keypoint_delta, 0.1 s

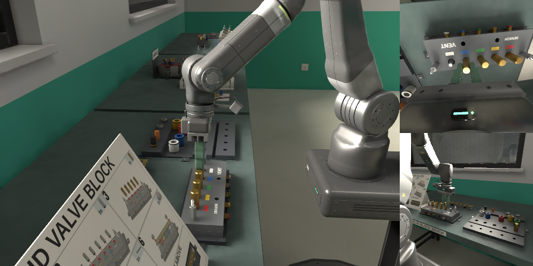R -3 407 762, -1 100 -9, -10 -10 -99, 17. Base. Camera 1316, 0 40 92, 100 1 0

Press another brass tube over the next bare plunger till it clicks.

R501503500497499484501502518 B500500500
